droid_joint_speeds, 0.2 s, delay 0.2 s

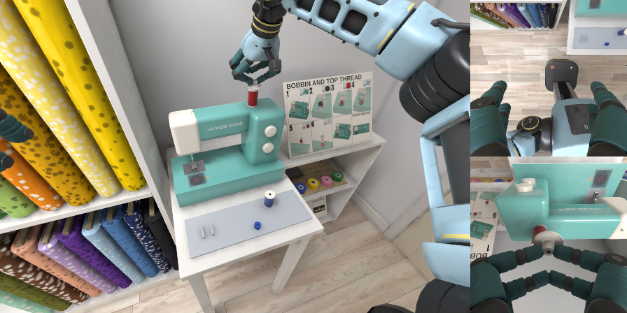R joints 122 35 -102 67 -79 86 121, 623 -231 356, 39 2 -92, -1 100 2, 9, tips 19 -13 108, 19 12 108, -19 6 107, -19 -6 107. L joints -4 144 52 99 -26 107 -41, 302 173 467, 0 0 -100, 0 -100 0, 112, tips 19 66 131, 19 -66 131, -19 -66 131, -19 66 131. Torso joints 593. Base. Head -18 42. Camera 132 -26 560, 71 -23 -67, -31 -95 0

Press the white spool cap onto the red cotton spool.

[-0.08, -0.13, 0.01, -0.27, 0.00, -0.02, -0.13, 1.00, 0.000, 0.000, 0.000, 0.000, 0.000, 0.000, 0.000, 0.000, 0.000, 0.000, 0.000, 0.000, 0.00, 0.00, 0.00, 0.00, 0.00, 0.00, 0.00, 0.00, 0.000, 0.000, 0.000, 0.000, 0.000, 0.000, 0.000, 0.000, 0.000, 0.000, 0.000, 0.000, 0.000, 0.000, 0.000, 0.00, 0.00, 0.00]
